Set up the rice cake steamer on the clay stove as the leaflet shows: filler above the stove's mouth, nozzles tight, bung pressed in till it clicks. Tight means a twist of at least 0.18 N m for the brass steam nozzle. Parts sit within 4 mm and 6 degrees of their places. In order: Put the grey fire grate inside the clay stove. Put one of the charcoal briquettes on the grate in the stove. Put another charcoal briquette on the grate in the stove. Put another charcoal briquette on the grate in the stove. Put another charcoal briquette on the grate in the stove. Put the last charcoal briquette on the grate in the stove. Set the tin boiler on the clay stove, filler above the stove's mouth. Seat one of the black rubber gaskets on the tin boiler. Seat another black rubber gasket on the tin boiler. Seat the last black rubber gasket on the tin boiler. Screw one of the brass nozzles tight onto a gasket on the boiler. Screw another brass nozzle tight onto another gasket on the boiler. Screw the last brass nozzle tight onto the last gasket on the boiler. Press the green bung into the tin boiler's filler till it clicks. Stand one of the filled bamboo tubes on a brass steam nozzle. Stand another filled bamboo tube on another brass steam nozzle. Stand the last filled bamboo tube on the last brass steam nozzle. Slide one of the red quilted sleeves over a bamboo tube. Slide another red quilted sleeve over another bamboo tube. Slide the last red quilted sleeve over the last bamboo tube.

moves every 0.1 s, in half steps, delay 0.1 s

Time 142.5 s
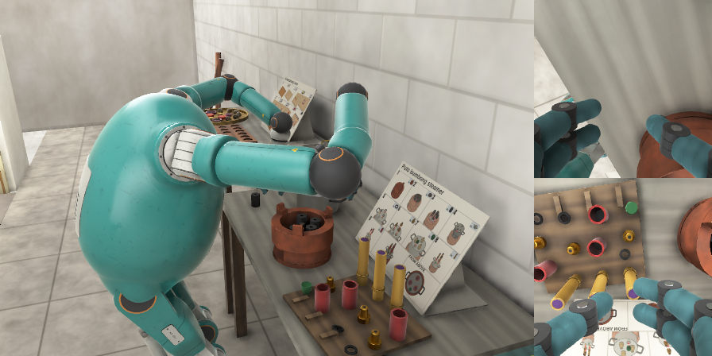C522 R546617514500600502468497595016t500483645i512516647m488516646e528577442 L499658614487599491598512486037t500528646i512474647m488474647e457580672

L468524600507470505500
L467526599506472507500
L467524599506472507500
L468524595506472507500
L471524588507474505500
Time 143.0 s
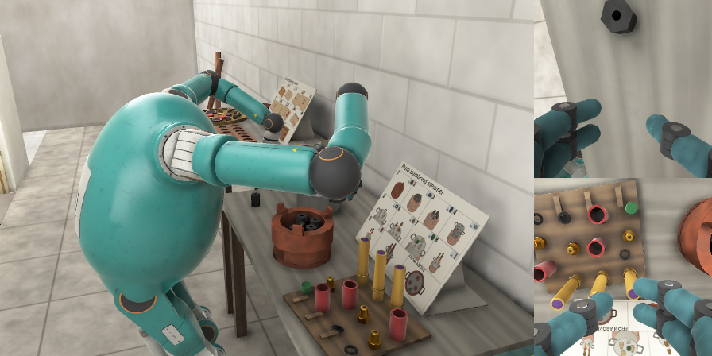C522 R546617514499600502468498595016t500483645i512516647m488516646e528577442 L490665641483598492597518514037t500528646i512474647m488474647e440577678

L474526576505478504500
L481526555505482504500
L490526535503486503500
L496516516
hold
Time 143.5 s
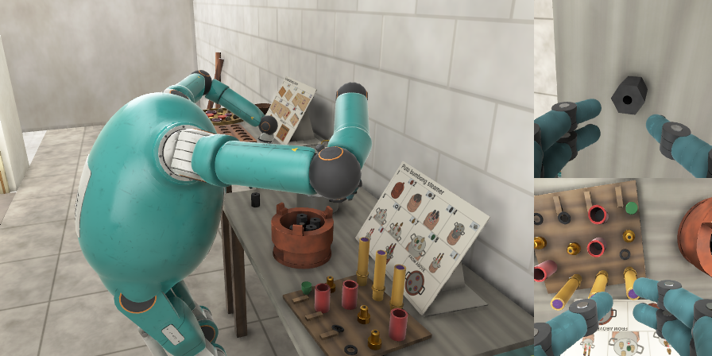C522 R546617514500600502468498595016t500483645i512516647m488516646e528577442 L484672659480598492592521533037t500528646i512474647m488474647e433577679

L500500500
hold
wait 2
L498514499e512500498
L498528499502502501500e513506499
L500534500
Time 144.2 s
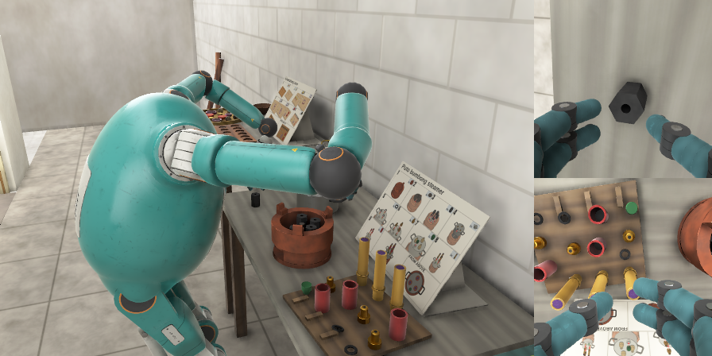C522 R546617514499600502468498595016t500483645i512516647m488516646e528577442 L484675659480598493592521533037t500528646i512474647m488474647e434578679

L499534502
L499528502
L500520500
L500512500
hold
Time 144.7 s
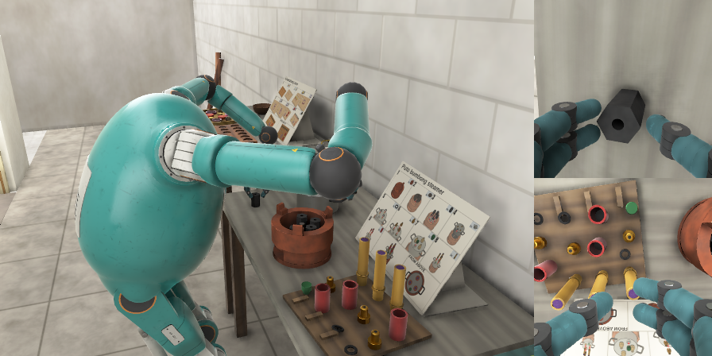C522 R546617514500600502468498595016t500483645i512516647m488516646e529577442 L484682659480598493592521533037t500528646i512474647m488474647e437581679

L500500500
Lt500496500i500505500m500504500
Lt500495500i500506500m500505500
Lt500495500i500506500m500505500
Lt500495500i500506500m500505500
Lt500500499i500501499m500505500
